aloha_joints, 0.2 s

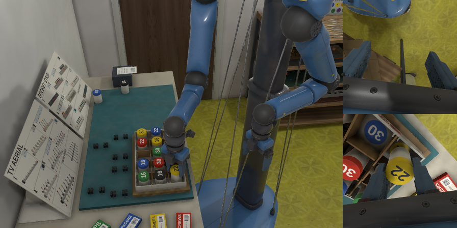R joints -37 15 85 0 -100 16, 438 53 96, -1 0 -100, -36 93 0, 43. L joints -3 -45 138 0 -93 0, 169 211 117, 0 0 -100, 5 100 0, 94. Torso joints 831. Base. Camera 925 743 1042, -45 -65 -62, -81 59 -3
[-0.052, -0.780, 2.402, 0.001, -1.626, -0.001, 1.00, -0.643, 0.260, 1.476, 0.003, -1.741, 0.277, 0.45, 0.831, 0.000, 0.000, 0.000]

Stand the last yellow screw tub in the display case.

[-0.053, -0.781, 2.403, 0.001, -1.625, 0.000, 1.00, -0.643, 0.258, 1.428, 0.003, -1.690, 0.276, 0.61, 0.831, 0.000, 0.000, 0.000]
